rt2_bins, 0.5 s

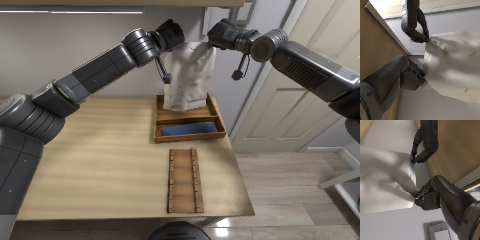R 742 -168 345, 92 5 -40, 15 88 46, 0, tips 15 36 125, 22 50 126, 3 50 127, -13 47 121, -28 49 109. L 733 -9 344, 92 5 -40, -24 86 -46, 0, tips 15 -40 124, 22 -54 127, 4 -50 125, -13 -47 122, -28 -49 109. Base. Head -3 36. Camera 169 -6 497, 69 -4 -72, -5 -100 1

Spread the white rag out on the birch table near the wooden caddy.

0 107 127 132 129 125 128 255 128 128 128 128 128 128 128 128 128 128 128 128 128 128 128 107 127 131 128 126 127 255 128 128 128 128 128 128 128 128 128 128 128 128 128 128 128 128 128 128 128 128
